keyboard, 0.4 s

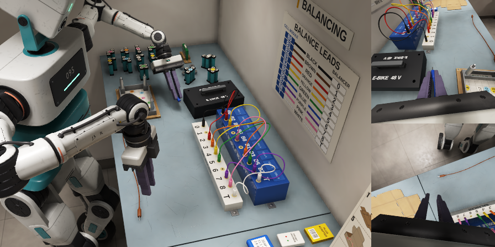R -100 789 706, 9 100 -2, 25 0 97, 24. L -32 924 1329, 31 71 -63, -89 0 -45, 10. Base. Camera 982, 0 63 78, 100 0 0

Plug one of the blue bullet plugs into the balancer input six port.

L> a6 r21 s75 i6 e15 j2 x10
